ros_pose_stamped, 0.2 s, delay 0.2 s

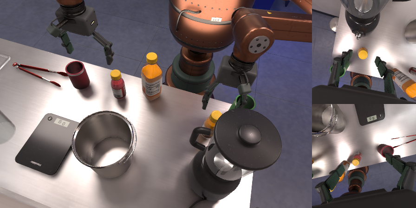R 620 -314 258, 0 0 -100, 0 -100 0, 138. L 632 154 198, 18 0 -98, 0 -100 0, 85. Camera 1050 61 807, -50 -15 -85, -32 95 2
right_pose: {position: {x: 0.6203, y: -0.3142, z: 0.2576}, orientation: {x: -1.000, y: 0.000, z: 0.001, w: 0.001}}
right_gripper: {position: 0.1380}
left_pose: {position: {x: 0.6318, y: 0.1545, z: 0.1977}, orientation: {x: 0.996, y: 0.001, z: 0.088, w: 0.001}}
left_gripper: {position: 0.0849}

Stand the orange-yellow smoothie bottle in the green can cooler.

right_pose: {position: {x: 0.6204, y: -0.3143, z: 0.2575}, orientation: {x: -1.000, y: 0.000, z: 0.000, w: 0.000}}
left_pose: {position: {x: 0.6324, y: 0.1556, z: 0.1797}, orientation: {x: 0.996, y: 0.001, z: 0.087, w: 0.001}}
left_gripper: {position: 0.0759}
